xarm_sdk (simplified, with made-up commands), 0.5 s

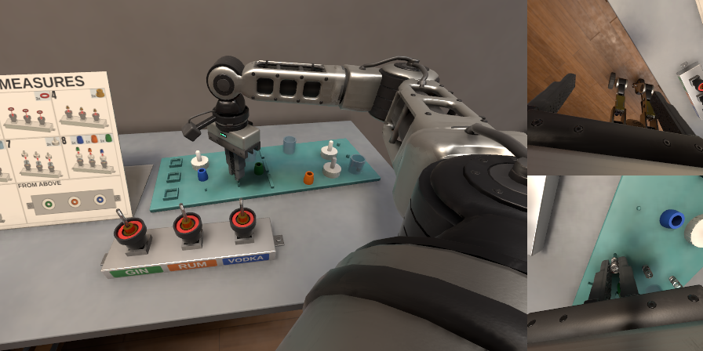R 424 -324 943, 0 0 -100, 100 2 0, 12. L 452 250 1178, 0 0 -100, 0 -100 0, 110. Base. Head -47 41. Camera 97 -62 1284, 51 -56 -65, -74 -68 0
right.set_servo_cartesian([424.1, -324.3, 942.8, 180.0, 0.0, 91.3])
right.set_gripper_position(95)
left.set_servo_cartesian([451.8, 250.4, 1178.5, 180.0, 0.0, 0.1])
left.set_gripper_position(850)
base.move(0.0, 0.0, 0.0)
head.move(-47.3, 40.6)

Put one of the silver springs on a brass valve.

right.set_servo_cartesian([423.2, -212.3, 1029.1, 180.1, 0.1, 91.4])
right.set_gripper_position(71)
left.set_servo_cartesian([451.9, 250.7, 1178.4, 180.0, 0.0, 0.1])
base.move(-0.2, 0.0, 0.0)
